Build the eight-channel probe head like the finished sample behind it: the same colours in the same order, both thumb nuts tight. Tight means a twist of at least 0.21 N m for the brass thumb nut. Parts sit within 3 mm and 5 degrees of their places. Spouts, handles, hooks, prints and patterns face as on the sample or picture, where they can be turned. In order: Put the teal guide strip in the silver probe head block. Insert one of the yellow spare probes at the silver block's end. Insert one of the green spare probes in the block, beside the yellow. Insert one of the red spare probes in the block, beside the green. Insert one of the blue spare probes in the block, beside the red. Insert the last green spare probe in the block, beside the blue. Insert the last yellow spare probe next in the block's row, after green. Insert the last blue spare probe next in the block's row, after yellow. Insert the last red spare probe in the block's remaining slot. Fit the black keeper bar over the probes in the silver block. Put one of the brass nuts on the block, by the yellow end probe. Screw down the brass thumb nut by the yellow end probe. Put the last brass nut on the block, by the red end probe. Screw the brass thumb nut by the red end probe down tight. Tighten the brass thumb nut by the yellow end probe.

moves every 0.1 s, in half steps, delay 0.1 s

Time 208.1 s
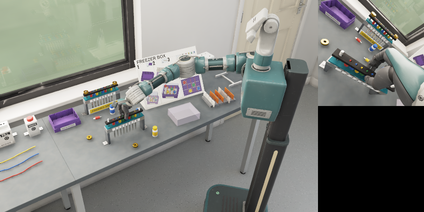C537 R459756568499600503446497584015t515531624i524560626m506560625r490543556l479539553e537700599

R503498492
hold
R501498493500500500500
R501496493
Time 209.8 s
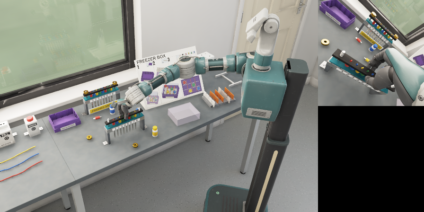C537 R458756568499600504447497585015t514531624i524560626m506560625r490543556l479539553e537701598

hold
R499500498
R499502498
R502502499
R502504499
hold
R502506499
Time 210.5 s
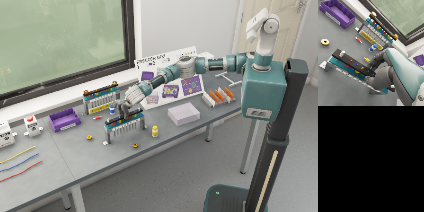C537 R458756568499600503447497584015t514531624i524560625m506560625r490543556l479539553e537701598

R500504500
R498502501
R500502500
R504502498
hold
R504504498
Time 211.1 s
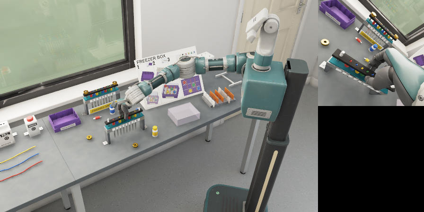C537 R458756569499600503447497585015t514531624i524560625m506560625r490543556l479539553e537701598

hold
R502504499
R503500501
R504502503
R504500503
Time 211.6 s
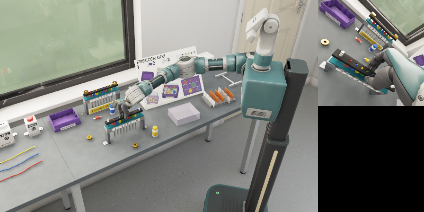C537 R458756569499600503447497584015t515530624i524560625m506560625r490543556l479539553e537701599

R504498500
hold
R504498500
R504496500
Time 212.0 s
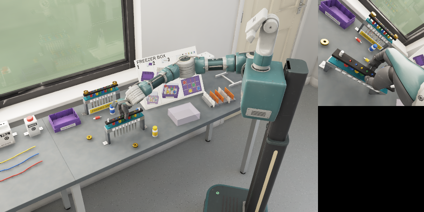C537 R459756569499600503447497584015t515530624i524560625m506560625r490543556l479539553e537701599

R505498497
R505502497
R504504498
R504506500
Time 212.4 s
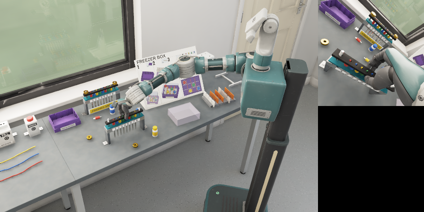C537 R459756569499600503447497584015t515531624i524560625m506560625r490543556l479539553e537701599

R504508498
hold
R502508499
hold
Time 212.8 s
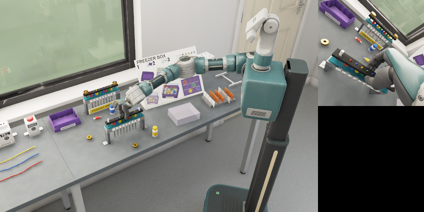C537 R459756569499600503447497585015t515531624i524560625m506560625r490543556l479539553e537701599

R502506499
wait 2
R504504498
hold
R504502498
R503500496
R504500495
R504500495
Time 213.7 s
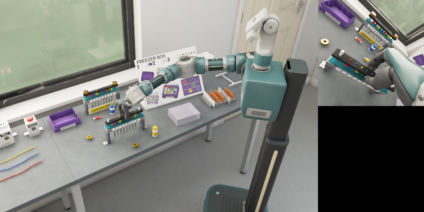C537 R459756568499600503447497585015t515531624i524560625m506560625r490543556l479539553e537701599

R502498495
R501500493
R503502492
hold
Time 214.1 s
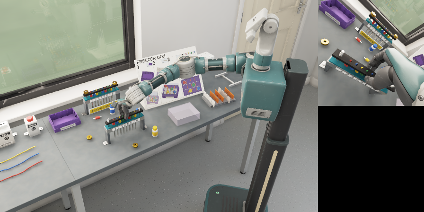C537 R459756568499600503447497585015t514531624i524560626m506560625r490543556l479539553e537701598

R503504496
hold
R503506496
R501506497
R501506497
hold
